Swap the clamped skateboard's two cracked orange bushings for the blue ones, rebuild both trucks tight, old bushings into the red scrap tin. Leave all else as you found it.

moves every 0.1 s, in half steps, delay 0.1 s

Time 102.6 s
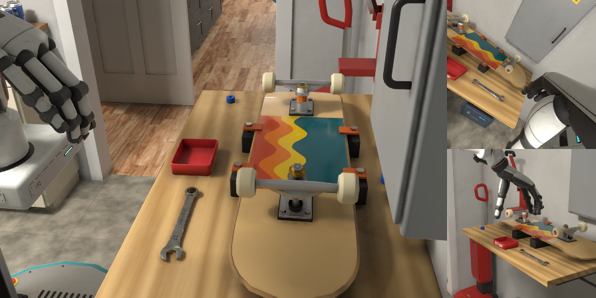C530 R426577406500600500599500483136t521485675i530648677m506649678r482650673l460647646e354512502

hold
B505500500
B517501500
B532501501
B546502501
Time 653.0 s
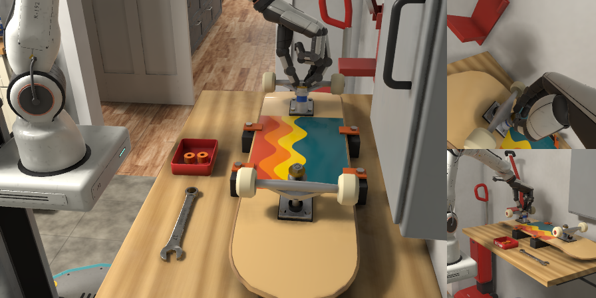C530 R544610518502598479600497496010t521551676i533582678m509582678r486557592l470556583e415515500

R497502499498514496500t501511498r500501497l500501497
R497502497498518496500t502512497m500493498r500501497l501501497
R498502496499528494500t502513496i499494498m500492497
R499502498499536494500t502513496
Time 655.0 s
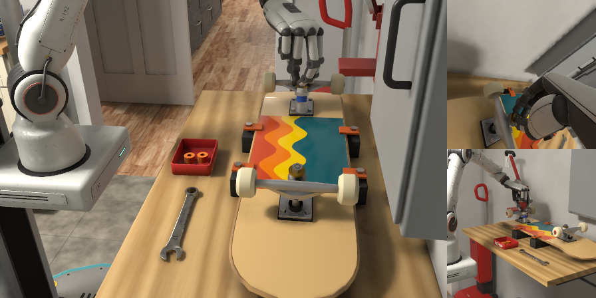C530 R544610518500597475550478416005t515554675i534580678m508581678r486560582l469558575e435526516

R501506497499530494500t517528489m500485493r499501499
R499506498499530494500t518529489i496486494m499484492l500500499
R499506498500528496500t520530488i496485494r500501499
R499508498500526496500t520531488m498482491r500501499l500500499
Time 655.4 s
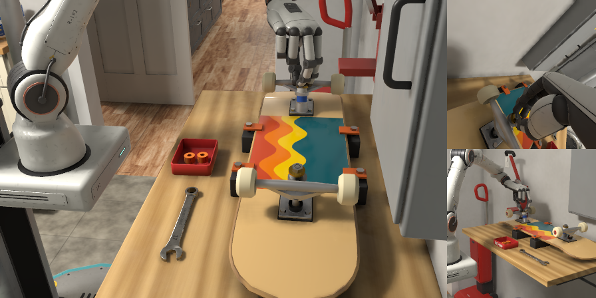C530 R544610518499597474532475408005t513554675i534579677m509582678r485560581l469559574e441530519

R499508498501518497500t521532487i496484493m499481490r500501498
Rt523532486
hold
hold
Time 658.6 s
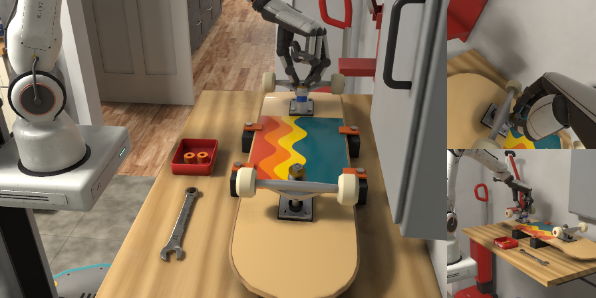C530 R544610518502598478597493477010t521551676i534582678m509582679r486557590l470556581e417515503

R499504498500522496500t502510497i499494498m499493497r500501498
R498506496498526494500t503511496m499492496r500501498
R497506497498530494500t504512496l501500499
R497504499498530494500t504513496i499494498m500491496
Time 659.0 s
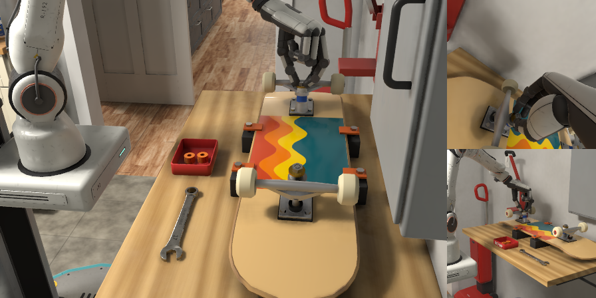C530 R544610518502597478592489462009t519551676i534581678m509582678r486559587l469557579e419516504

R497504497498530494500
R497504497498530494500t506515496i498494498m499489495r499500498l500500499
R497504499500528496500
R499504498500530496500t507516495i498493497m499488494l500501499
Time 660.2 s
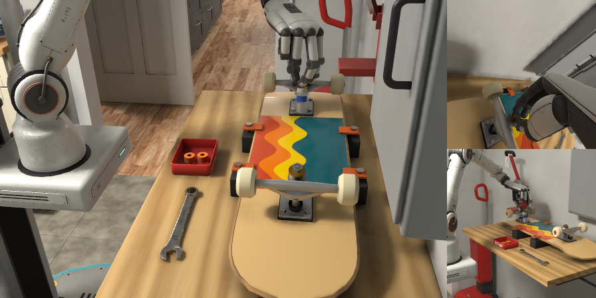C530 R544610518500597475550478416006t515553675i534579677m508581678r486559583l469558576e434525515

R499504498500502500500t515524491i497489496m500486493l501500499
Rt515525490i497488495l501501499
Rt512519494i498491497m500489495
Rt504506499i499496499m499496499l499500500
Rt500499500i499500500m499501500l500499501
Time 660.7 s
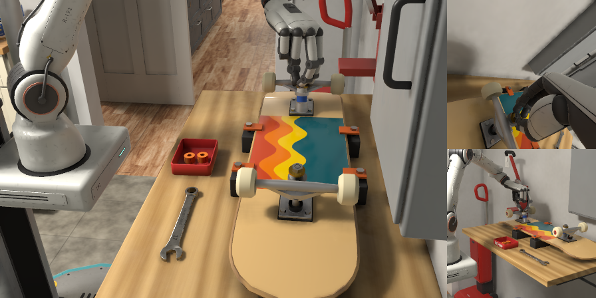C530 R544610518499597474549478416006t515553675i534580678m508581678r486560582l469559574e435525516

Rt500499500i500501500m499502500
Rt501498500i500502500m500503500
Rt502498500i500503500m500503500
Rt503494500i500506500m500506500r500499502l500500501
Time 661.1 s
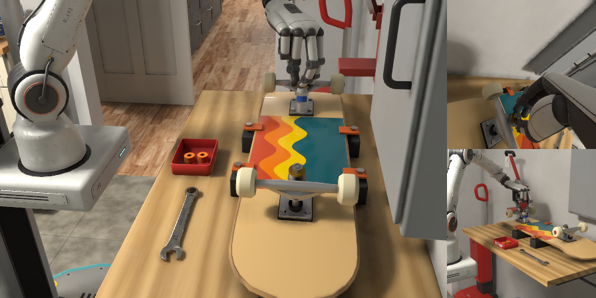C530 R544610518499597475549478415011t514550675i534582677m508584678r486560582l469558575e435526516

Rt506493501i500507500l501498505
Rt507493501i500506500m501503500r500499503l501498506
Rt507495501i500502500m501501500r500499503l501499506
R497494499t503499501r500499503l501499503
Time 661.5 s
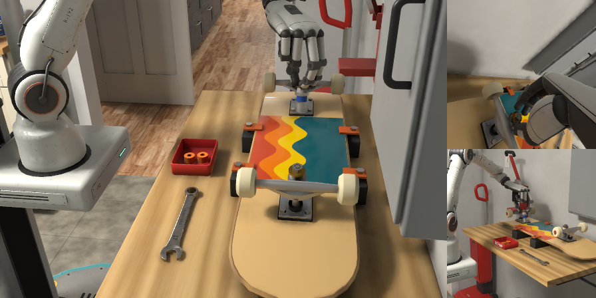C530 R544611518499597475549478415024t520543676i534589677m508588678r486559586l469556580e435526516

R499478503t501500501i500499501r500500503l500500503
R499462507t501501501r500500503
R500454509t500501500r500500503
R499456507r500500503l501500501
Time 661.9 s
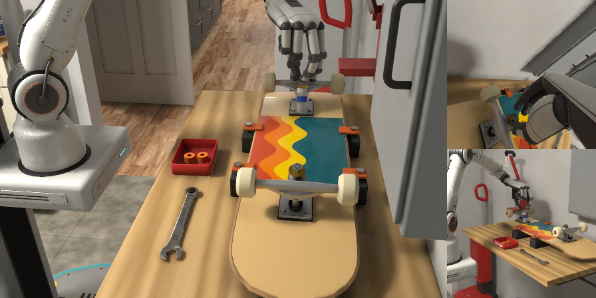C530 R544606519499597475549478415024t522543677i534589678m509588678r486558590l469556584e434525516

R499470503t499501500r499500503
Rr500499502
Rr500499502
hold
R497500499500496500500t500502500i500498500
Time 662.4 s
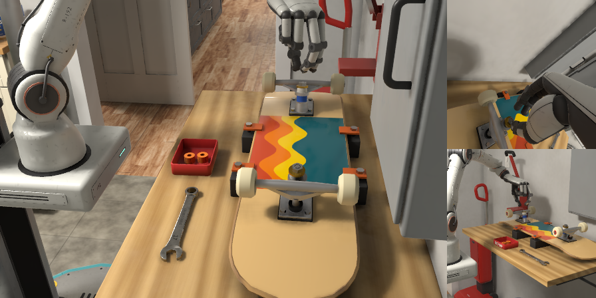C530 R545601520499597475549478415023t521544677i534589678m509588678r486557593l470556585e434525516

R497500499502474506500t500501500m500499500
R498500496502450510500
R497498493503440512500
R496500495503436512500
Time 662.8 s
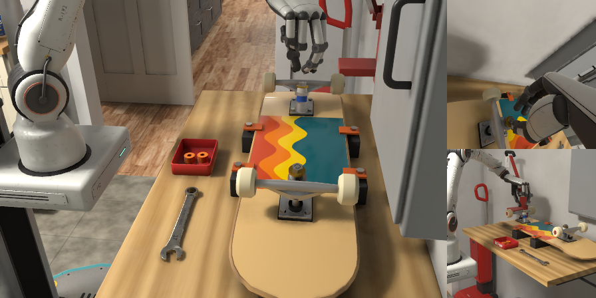C530 R545602520500597475569482430020t521546677i534587678m509588678r486557594l470556585e426520510

R497500497505436511500
R497502497505436511500
R496500495505438511500
R496500495506436513500
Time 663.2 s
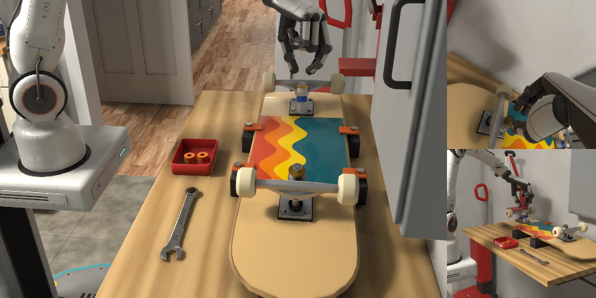C530 R545603519501597477595492470020t521546677i534587678m509588678r486557594l470556585e416515503

R498500496505442511500
R498500496506448508500
R498500496506452508500
R498498496506454508500
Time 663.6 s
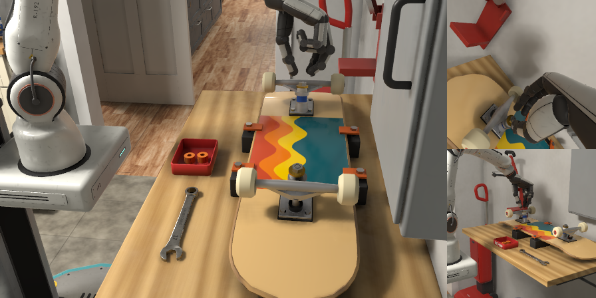C530 R544603519501598479599501510020t521546677i534587678m509588678r486557594l470556585e414514499

R500500496504454509500
R498500496504454509500
R498500496504454509500
R498500496506452508500
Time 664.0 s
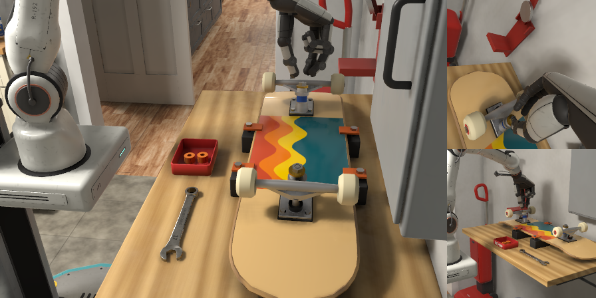C530 R544604519501598481592507539020t521545677i534587678m509588678r486557594l470556585e416515498

R501500497506450508500
R501500497505448511500
R498506496504456509500
R498516494502474506500
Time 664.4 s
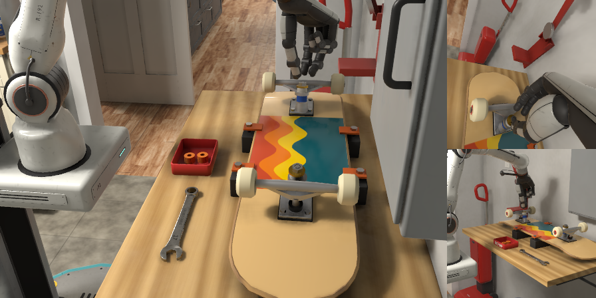C530 R545604519501598483571512570020t521545677i534587678m509587678r486557594l470556585e423517496

R498522494502490504500
R497524493
R497518493
hold
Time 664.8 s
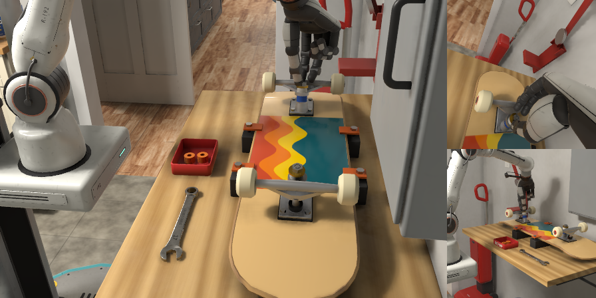C530 R545609517500599484561513578020t521545677i534587678m509587678r486557594l470556585e428519495

hold
Ri500501500
R497498499
Rt500504500i500496500m500497500
Rt500506500i500495500m500495500
Rt500506500i500494500m500495500
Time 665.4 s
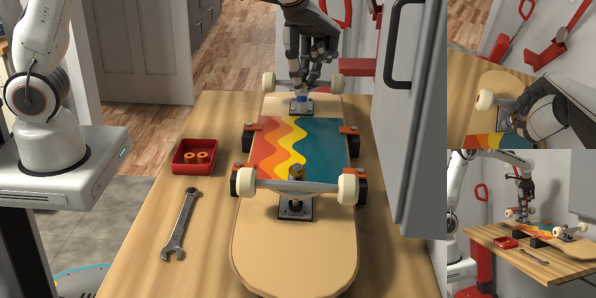C530 R544610517500599484561513578019t521546677i534586678m509587678r486557594l470556585e428519495

Rt500501500i500494500m500495500
Ri500494499m500500499
Rt501511497i499496498m500496498r500500499l500500499
Rt502524492i498492496m500490495r500500496l500500497
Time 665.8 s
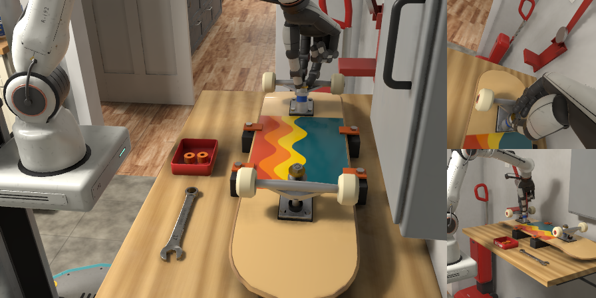C530 R545610517500599484561513578011t521549677i534579678m509583678r486557594l470556585e428519495

Rt502527490i497491496m499488495l501500496
Rt502525491m499487494r500500496l501501496
R497500499500504500500i498490496r500500496l501501496
R498500501499508498500t503527490i498488495m500485493r500500496
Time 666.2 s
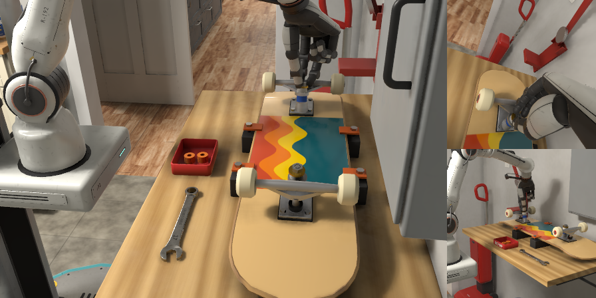C530 R544610517500599484562513578008t522552676i533579678m508583678r486557589l470556580e427519495

R498500501501512497500t503530488i497487495m500484492r500501496l501501497
R498500501500520496500t503534486i496486494m500483491r500501496l500501497
R497500499498534494500r499501496l500501497
R497502499496544491500m499482491r499501496l500501497
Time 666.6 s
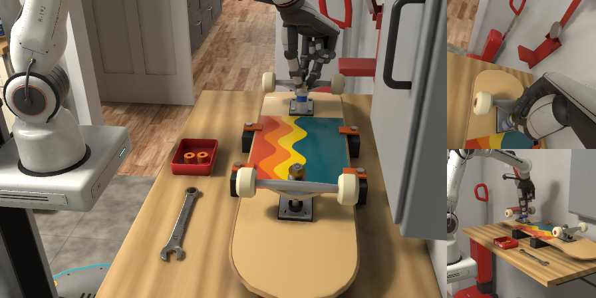C530 R544610517500599484574511566007t520553676i534578677m509584678r486558583l470558575e423517496

R497502499496548491500i497485494m499482492l500501497
R498502496498546490500
R498502496496542491500r500502499l500501499
R499502498496542491500
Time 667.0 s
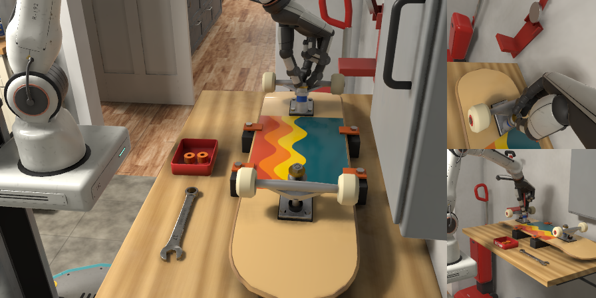C530 R544610518502598483592505538005t515554675i535576677m510585679r486559580l469559573e416515498

R500502496496544491500
R500500496497542493500t513532487i496489495m498480490r499502499
R501500493495542493500
R501502493494546492500t516529489i496491496
